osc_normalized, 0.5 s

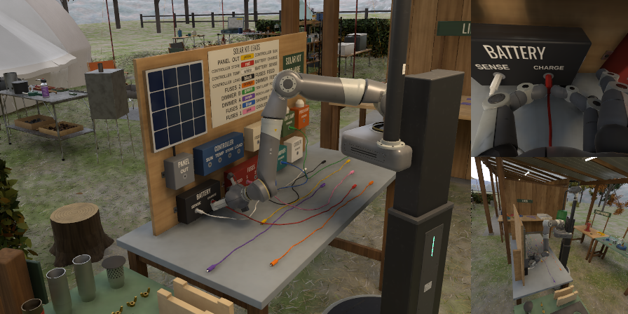R 522 486 53, 86 23 -46, 26 -97 0, 5, tips 0 -16 158, 30 95 176, 0 12 161, -30 94 176. Base. Camera -923 1365 851, 78 -53 -33, -57 -82 -4

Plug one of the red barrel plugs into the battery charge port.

[-0.050, -0.015, 0.003, 0.000, 0.000, 0.000, 0.79, 0.000, -0.137, 0.059, 0.000, 0.025, -0.013, 0.000, 0.201, 0.100, 0.000, 0.028, -0.012, 0.002, 0.000, -0.001]
